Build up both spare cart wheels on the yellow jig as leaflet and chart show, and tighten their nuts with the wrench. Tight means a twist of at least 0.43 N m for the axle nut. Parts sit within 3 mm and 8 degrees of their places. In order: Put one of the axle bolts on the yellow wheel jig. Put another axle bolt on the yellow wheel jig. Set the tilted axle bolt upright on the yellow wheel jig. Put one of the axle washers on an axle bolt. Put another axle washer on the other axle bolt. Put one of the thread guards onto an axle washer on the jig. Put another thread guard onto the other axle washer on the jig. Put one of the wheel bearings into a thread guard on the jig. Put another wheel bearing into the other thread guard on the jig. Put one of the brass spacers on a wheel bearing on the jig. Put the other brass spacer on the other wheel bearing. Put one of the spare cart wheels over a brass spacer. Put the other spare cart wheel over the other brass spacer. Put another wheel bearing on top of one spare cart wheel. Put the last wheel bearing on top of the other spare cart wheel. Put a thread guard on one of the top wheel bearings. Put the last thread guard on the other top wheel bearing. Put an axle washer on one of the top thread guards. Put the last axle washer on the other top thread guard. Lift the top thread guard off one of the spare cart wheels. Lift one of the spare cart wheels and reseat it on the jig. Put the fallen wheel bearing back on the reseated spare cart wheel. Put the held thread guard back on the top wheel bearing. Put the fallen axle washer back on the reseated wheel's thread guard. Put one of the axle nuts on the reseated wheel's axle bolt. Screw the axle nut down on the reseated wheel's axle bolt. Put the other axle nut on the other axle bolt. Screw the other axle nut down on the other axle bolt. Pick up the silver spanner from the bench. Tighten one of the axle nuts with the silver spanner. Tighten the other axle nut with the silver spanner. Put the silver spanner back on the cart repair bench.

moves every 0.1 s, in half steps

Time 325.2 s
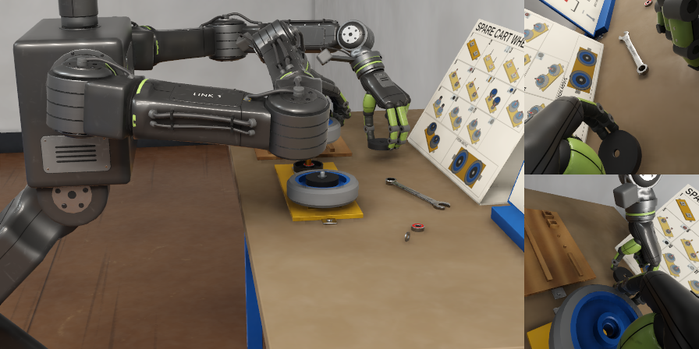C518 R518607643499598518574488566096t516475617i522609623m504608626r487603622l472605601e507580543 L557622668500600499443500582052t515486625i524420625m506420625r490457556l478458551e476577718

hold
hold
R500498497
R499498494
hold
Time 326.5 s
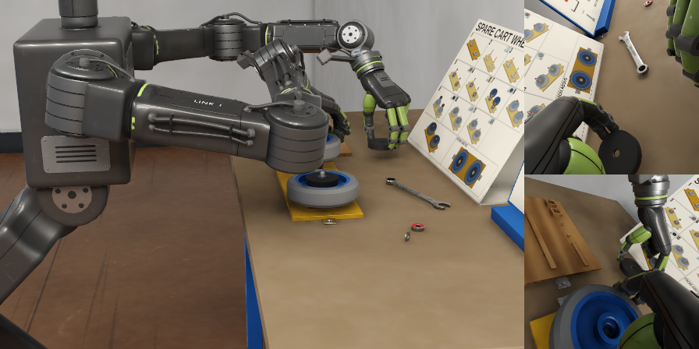C518 R518616643499598517574489566096t516475617i522609623m504608626r487603622l472605601e507585542 L557622668500600499443500582052t515486625i524420625m506420625r490457556l478458551e476577718

R500510497
hold
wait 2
R498498499
R500500497
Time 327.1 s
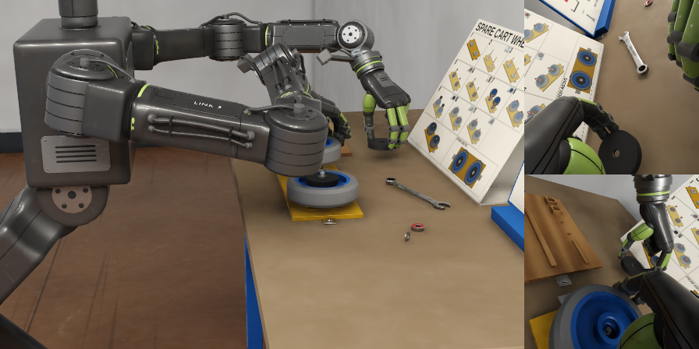C518 R519617643500598517574489566096t516475617i522609623m504608626r487603622l472605601e506586542 L557622668500600499443500582052t515486625i524420625m506420625r490457556l478458551e476577718

R500504497
R500506497
hold
hold
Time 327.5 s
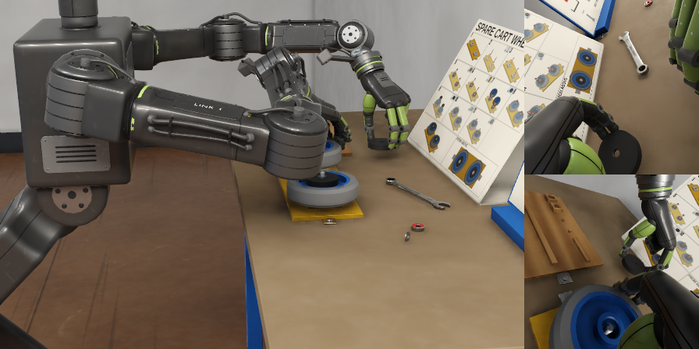C518 R519619643499598517574489566096t516475617i522609623m504608626r487603622l472605601e506588542 L557622668500600499443500582052t515486625i524420625m506420625r490457556l478458551e476577718

hold
R498504499
R498510499
R497514498
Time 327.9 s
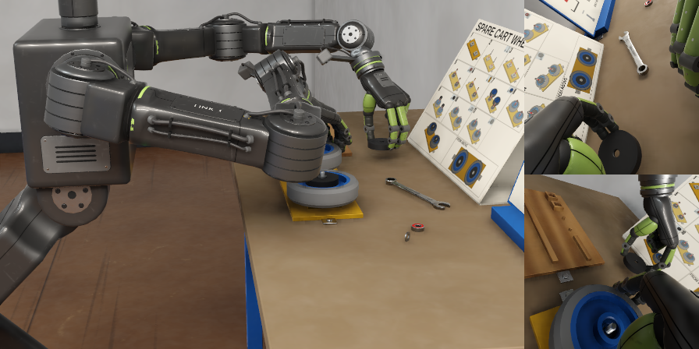C518 R519620643500598517574489566096t516475617i522609623m504608626r487603622l472605601e506588542 L557622668500600499443500582052t515486625i524420625m506420625r490457556l478458551e476577718

R497512498
hold
R500498497
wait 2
R498500499t497512505i498482505m502490501r500496501l500501500
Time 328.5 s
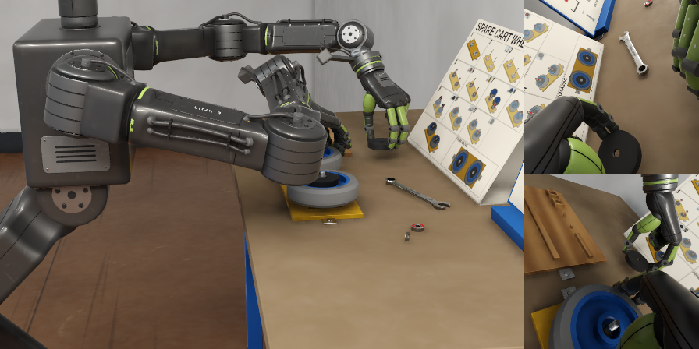C518 R519622643500598517574489566096t516475617i522609623m504608626r487603622l471605601e506590542 L557622668500600499443501582052t515486625i524420625m506420625r490457556l478458551e476577718

Rt498503501i499494502m501497500r500499500l500501500
Rt500500499i500502499m500501499r500501500l500500499
Rt500498498i500505498m500503498r500504499l500502498
Rt504495496i500505497m500505497r500505498l501502498
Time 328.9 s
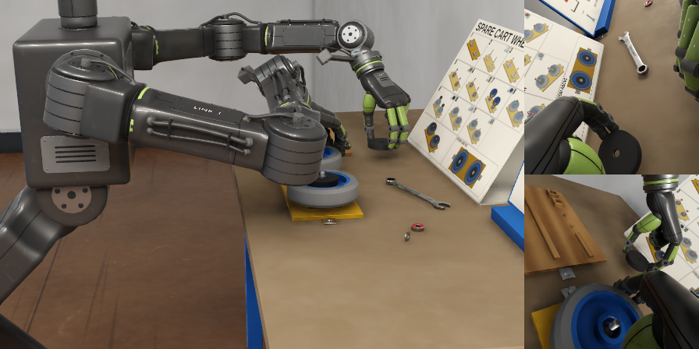C518 R519622643499599517574489566096t517472615i522613621m504611624r487606622l472605602e506590542 L557622668500600499443500582052t515486625i524420625m506420625r490457556l478458551e476577718

Rt498490491i499515488m500513490r501519488l499515488
Rt495492491r501516490
Rt494496493i500510491m500510492
Rt496500496i500501499m500504497r500504497l499504496
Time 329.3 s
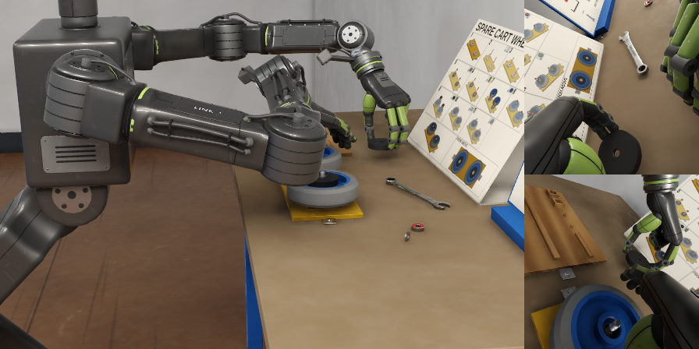C518 R519622643500598517574489566096t513463605i521626610m504624614r488623611l471619590e506590542 L557622668500600499443500582052t515486625i524420625m506420625r490457556l478458551e476577718

Rt499501499
Rl500501499
Rt503501500r500501499
hold
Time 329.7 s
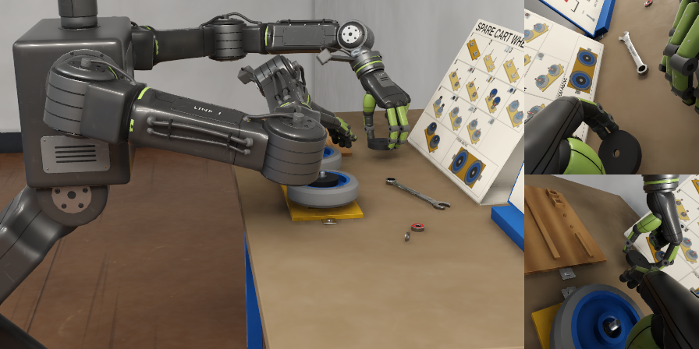C518 R519622643499598517574489566096t512465606i521624612m504625614r488625610l471620589e506590542 L557622668500600499443500582052t515486625i524420625m506420625r490457556l478458551e476577718

Rt503501501
Rt503501501
Rt503501501
Rt502502502
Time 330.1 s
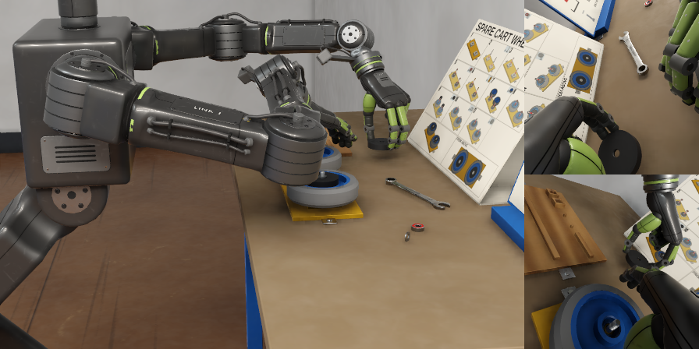C518 R519622643499599517574489566096t515464606i521624612m504625614r488625609l471620589e506590542 L557622668500600499443500582052t515486625i524420625m506420625r490457556l478458551e476577718

hold
hold
Rt501502502
Rt500503503
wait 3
R498494499
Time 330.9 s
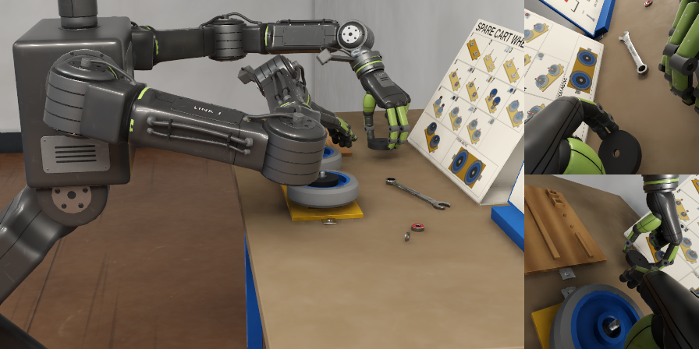C518 R519622643499598517574489566096t516466609i521624612m504625614r488625609l471620589e506590542 L557622668500600499443500582052t515486625i524420625m506420625r490457556l478458551e476577718

R500470497t499501501
R498442499e508464503
R498432499t499501501e509454502
R497440498t500502502
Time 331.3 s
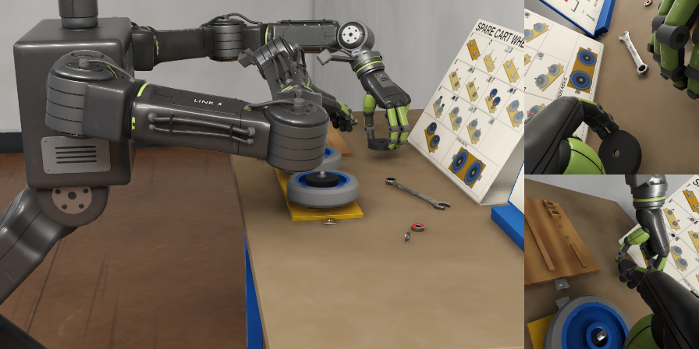C518 R519612643500598517574488566096t515468610i521624612m504625614r488625609l471620589e507583542 L557623668500600499443500582052t515486625i524420625m506420625r490457556l478458551e476578718

R497464498
R498486499
hold
hold
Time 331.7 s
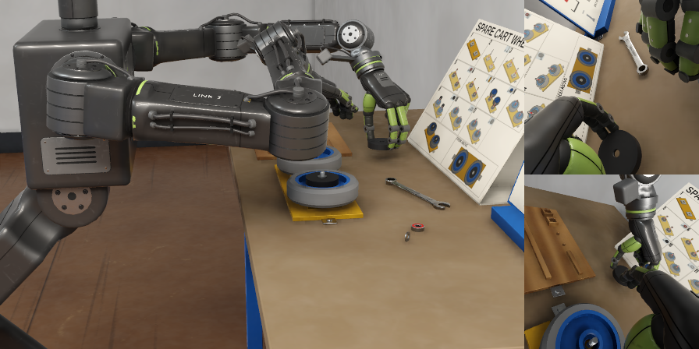C518 R519608643500598517574489566096t515469612i521624612m504625614r488625609l471620589e507581543 L557622668500600499443500582052t515486625i524420625m506420625r490457556l478458551e476578718

hold
Rt500502502i499497502m500492502r500498501
Rt500507505i497492506m500462503r499480506l500493506
Rt501512508i495486509m501432485r500436497l503463517
Rt497515509i495485509m502435466r502424471l507429502
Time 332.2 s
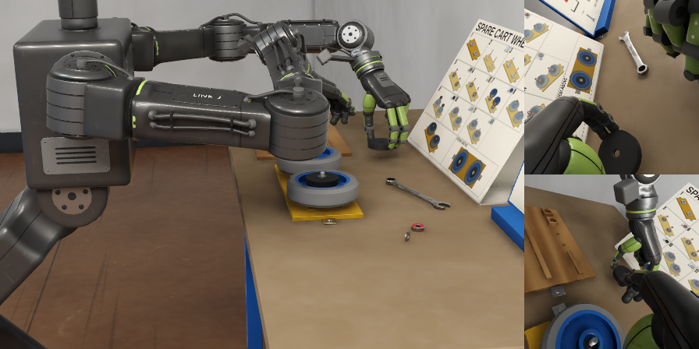C518 R519608643500598517574489566096t516476617i518617618m504582615r487595616l472607599e507581543 L557622668500600499443500582052t515486625i524420625m506420625r490457556l478458551e476578718

Rt499512506m502462461r503445455l507430468
Rt501506503l505460458
Rt502502501r501496485l501490471
Rm500499496l501500491
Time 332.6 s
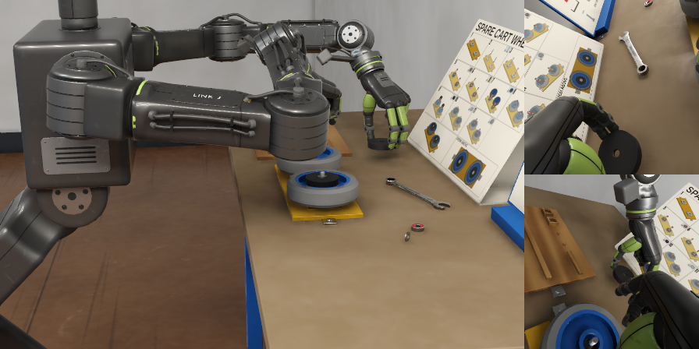C518 R519608643500598517574489566073t515487623i515606623m506544576r490541571l478538565e507581543 L557622668500600499443500582052t515486625i524420625m506420625r490457556l478458551e476578718

Rt500501500m500499498r500500495
R505498486t499510501i500484501l501501497
R519498462498500499500t499512501i500482499
R533498437496500499500t500514499i500485495
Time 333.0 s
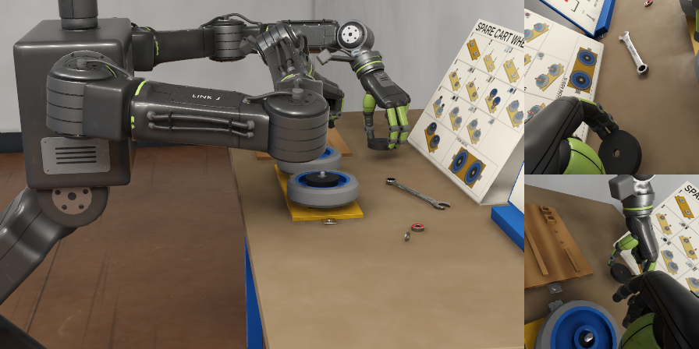C518 R521608640500599517574489566056t515496624i515591625m506544574r490541567l479539560e507581539 L557622668500600499443501582052t515486625i524420625m506420625r490457556l478458551e476578718

R541498419496500499500t500512493i501486483l500500499
R546498409496500499500t501513486i501489485
R547498408494500501500t501511485i501491490
R549498409493500500500t501511489i501492498
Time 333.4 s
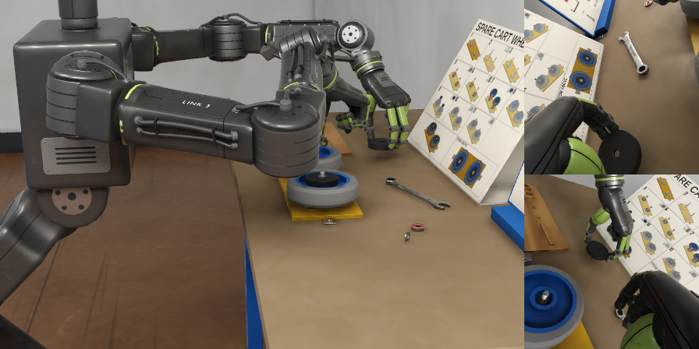C518 R531608621500599513574491567031t516513611i516576608m506544574r490540566l479539560e502581524 L557622667500600499443500582052t515486625i524420625m506420625r490457556l478458551e476578718

R549498409494500498500t501511495i501495500e471492438
R549498409496500499500t500504500i500499500e471490443
R547498411494498501500t500506498i501491497m500500498r500500498l500500498
R549498409493500500500t500501499i500498500m500500501r500500499l501500500
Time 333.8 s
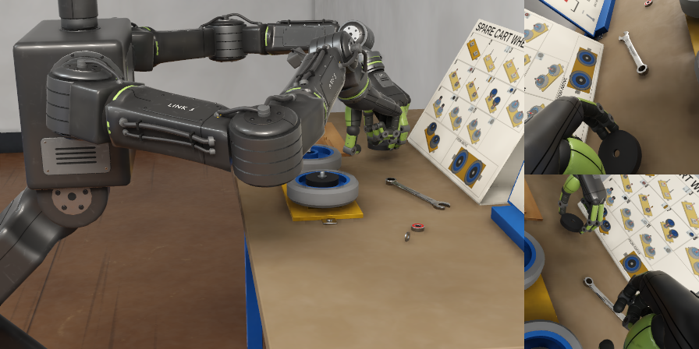C518 R542608601501600509573494568019t516523607i517569607m506544574r490540566l479539559e496580511 L557623668500600499443500582052t515486625i524420625m506420625r490457556l478458551e476578718

R547498411494500498500t500501499m500500501l500500501
R547504411496500499500t500500501m500500501r500500501l500500501
R546512412494500501500
R542530421493500500500i500501500
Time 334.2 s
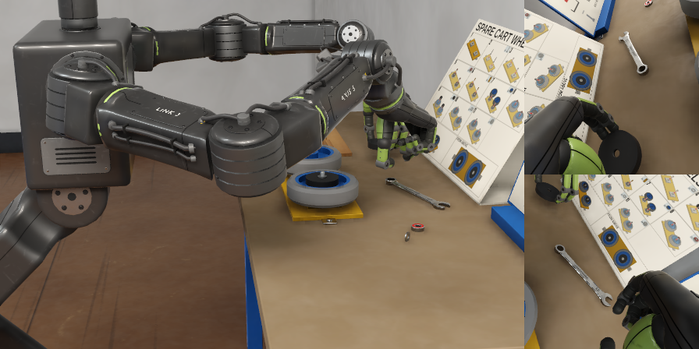C518 R553609581501600505573496568017t517524607i517569608m506543574r490540566l479539560e490580503 L557622667500600499443500582052t515486625i524420625m506420625r490457556l478458551e476578718

R534556435
R522570454
R510564477498500499500e490518493
R502546494
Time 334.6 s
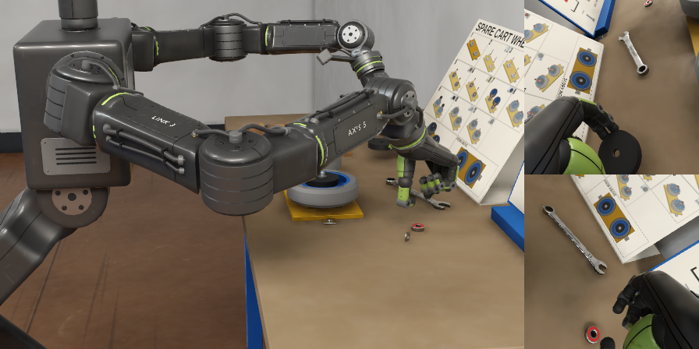C518 R559623571501600503573497568017t517524607i517570608m506543574r490540566l479539560e487585500 L557622667500600499443500582052t515486625i524420625m506420625r490457556l478458551e476578718

R500520500
R497504500
hold
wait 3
R498496503
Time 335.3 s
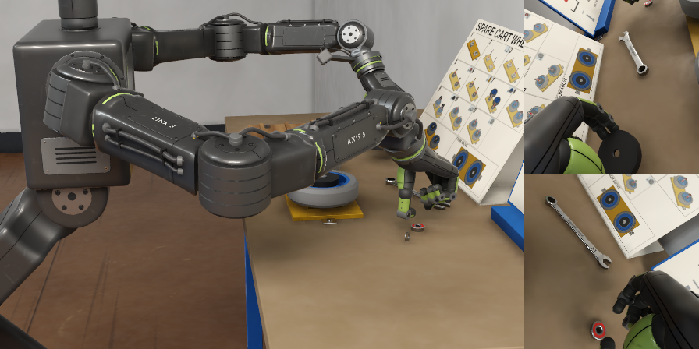C518 R559625571502600503573497568017t517524607i517570608m506543574r490540566l479539560e487586500 L557622667500600499443500582052t515486625i524420625m506420625r490457556l478458551e476578718

hold
hold
hold
R499512502
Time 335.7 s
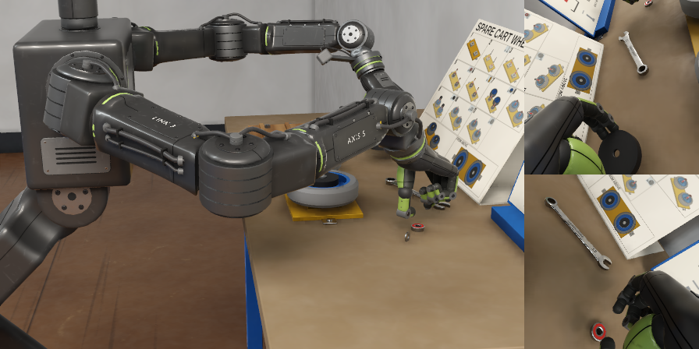C518 R559625571502600503573497568017t517524607i517570608m506543574r490540566l479539560e487586500 L557622667500600499443500582052t515486625i524420625m506420625r490457556l478458551e476578718

R499528502
R499530502
R500524500
R498518499
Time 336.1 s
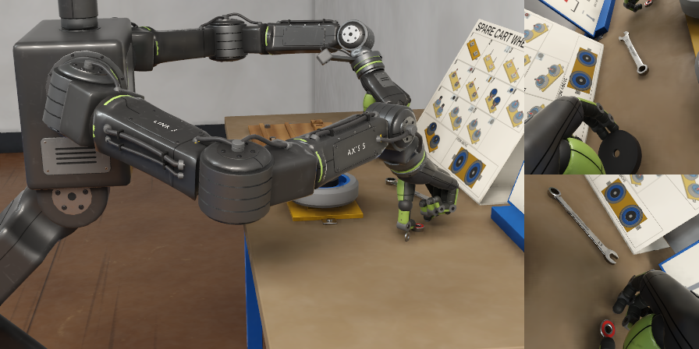C518 R560631572502600503573497568017t517524607i517570608m506543574r490540566l479539560e487588501 L557622667500600499443500582052t515486625i524420625m506420625r490457556l478458551e476578718

R497512500
hold
R497502500
Rt501500500
hold
Rt501505500i500495500
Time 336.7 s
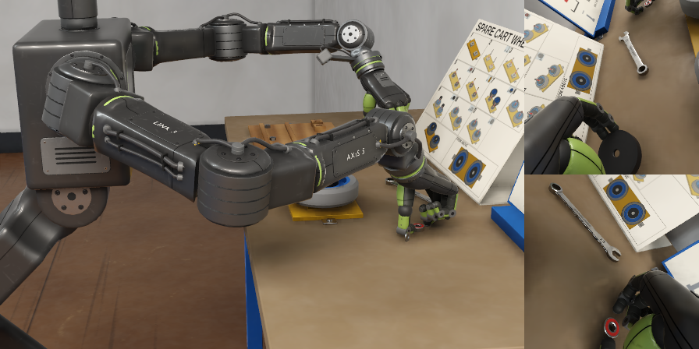C518 R560633572502600503573497568017t516524606i517570608m506543574r490540566l479539560e487589501 L557622667500600499443500582052t515486625i524420625m506420625r490457556l478458551e476578718

hold
Ri501495500
Ri501495500
Ri500495500
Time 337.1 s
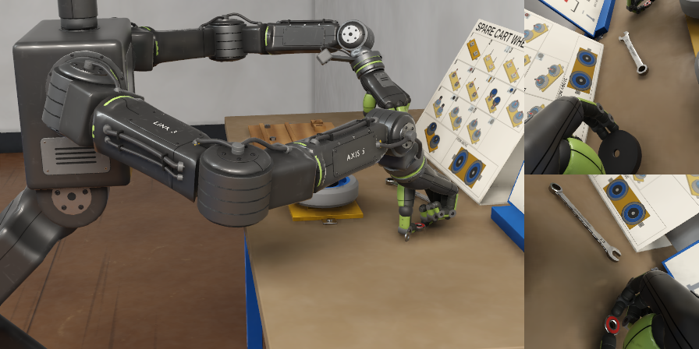C518 R560633572502600503573497568010t517529606i518564608m506543574r490540566l479539560e487589501 L557622667500600499443500582052t515486625i524420625m506420625r490457556l478458551e476578718

Ri499500500
Rt500500499i500499499m500500499r500500499l500500499
Rt501502498i501497498m500500497r500500497l501500497
R498500499
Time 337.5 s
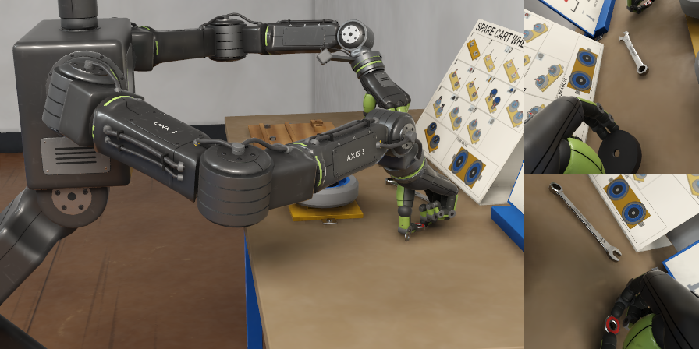C518 R560633572502600503573497568008t517529605i518562607m506543572r490540564l479539558e487589501 L557622667500600499443500582052t515486625i524420625m506420625r490457556l478458551e476578718

R498492499t501503499i501496499m500500497r500500497l501501497
R497484500t500503500m500500497r500500497l501500497
R497478500i500495499m500500497r500500497l500500498
R498480499m500500497r500500497l500500498
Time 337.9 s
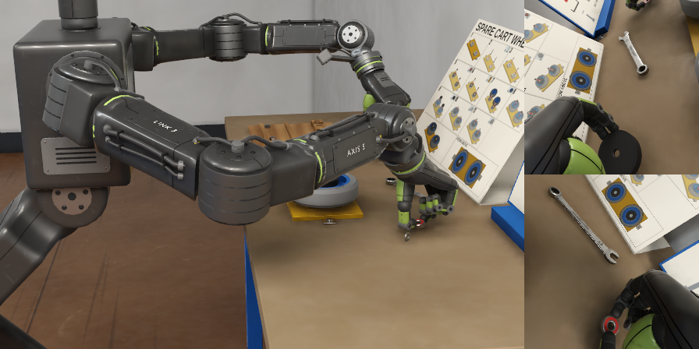C518 R559630571502600503573497568008t518530607i518562608m506543569r490540560l479539555e487588501 L557622667500600499443500582052t515486625i524420625m506420625r490457556l478458551e476578718

R500486500t500504498i501494498m500500497r500501497l500500498
hold
Rm500500497r500501498l500501498
R497498500
